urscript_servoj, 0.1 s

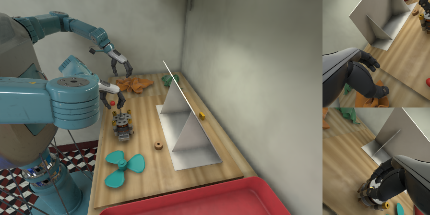R joints 87 6 -99 116 42 -96 106, 389 48 138, 0 0 -100, 100 8 0, 24, tips 15 27 124, 23 66 126, 6 67 125. L joints 100 84 -105 128 65 -47 30, 429 310 167, 0 0 -100, -92 39 0, 53, tips 15 -13 124, 24 -80 125, 6 -81 125. Torso joints 317. Base. Camera 482 -544 547, 16 79 -60, 98 -20 1
servoj([1.5223, 0.1042, -1.7245, 2.0260, 0.7271, -1.6808, 1.8542]) # right
rq_move(192) # right
set_thumb([0.015, 0.027, 0.124]) # right
set_index([0.023, 0.066, 0.126]) # right
set_middle([0.006, 0.067, 0.125]) # right
servoj([1.7512, 1.4604, -1.8403, 2.2275, 1.1411, -0.8125, 0.5223]) # left
rq_move(114) # left
set_thumb([0.015, -0.013, 0.124]) # left
set_index([0.024, -0.080, 0.125]) # left
set_middle([0.006, -0.081, 0.125]) # left
set_torso([0.317])
set_base([0.000, 0.000, 0.0000])

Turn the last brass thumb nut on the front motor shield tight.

servoj([1.5467, 0.1480, -1.7516, 2.0568, 0.7150, -1.5779, 1.7665]) # right
rq_move(191) # right
set_thumb([0.015, 0.028, 0.124]) # right
set_index([0.023, 0.066, 0.125]) # right
set_middle([0.006, 0.066, 0.125]) # right
servoj([1.7490, 1.4588, -1.8420, 2.2259, 1.1383, -0.8100, 0.5238]) # left
rq_move(115) # left
set_index([0.024, -0.081, 0.125]) # left
set_middle([0.006, -0.080, 0.125]) # left
set_torso([0.318])
